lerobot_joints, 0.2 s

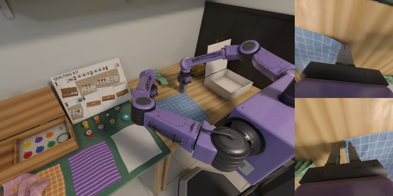R joints 103 17 52 67 -39 -78 -25, 594 -124 31, -5 1 -100, -100 6 5, 28. L joints 88 29 79 69 -55 -86 -25, 608 139 39, 0 -16 -99, 100 3 0, 1. Torso joints 691. Base. Camera 4 541 717, 64 -38 -67, -53 -85 -2
{"right_j1.pos": 102.5, "right_j2.pos": 16.5, "right_j3.pos": 52.1, "right_j4.pos": 67.1, "right_j5.pos": -38.8, "right_j6.pos": -78.4, "right_j7.pos": -24.9, "right_grip.pos": 30, "left_j1.pos": 87.8, "left_j2.pos": 28.9, "left_j3.pos": 79.4, "left_j4.pos": 69.0, "left_j5.pos": -55.0, "left_j6.pos": -86.2, "left_j7.pos": -25.0, "left_grip.pos": 1, "t1.pos": 691.0, "forward.pos": 0.0, "left.pos": 0.0, "turn_left.pos": 0.0}

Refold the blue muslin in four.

{"right_j1.pos": 102.3, "right_j2.pos": 16.1, "right_j3.pos": 51.9, "right_j4.pos": 66.8, "right_j5.pos": -38.7, "right_j6.pos": -78.8, "right_j7.pos": -24.8, "right_grip.pos": 30, "left_j1.pos": 87.0, "left_j2.pos": 29.4, "left_j3.pos": 79.8, "left_j4.pos": 68.8, "left_j5.pos": -55.4, "left_j6.pos": -85.5, "left_j7.pos": -29.1, "left_grip.pos": 0, "t1.pos": 691.0, "forward.pos": 0.0, "left.pos": 0.0, "turn_left.pos": 0.0}
